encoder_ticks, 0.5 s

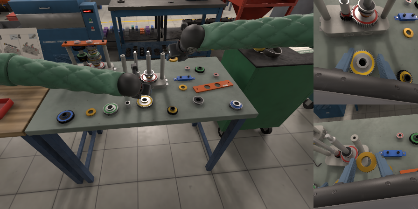R joints 104 49 -108 119 -129 58 72, 812 -155 208, 69 16 -71, 23 -97 0, 47. L joints 92 36 -108 125 -146 66 86, 720 0 87, 67 -24 -70, -34 -94 0, 55. Torso joints 637. Base. Head -6 45. Camera 144 -9 577, 69 -7 -72, -10 -100 0
3234,2610,823,3406,583,2707,2862,47,3093,2457,822,3465,387,2795,3030,55,637,0,0,2048,1985,2565

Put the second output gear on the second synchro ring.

3233,2472,853,3297,614,2750,2900,37,3092,2460,823,3469,388,2794,3025,55,636,0,0,2048,1984,2565
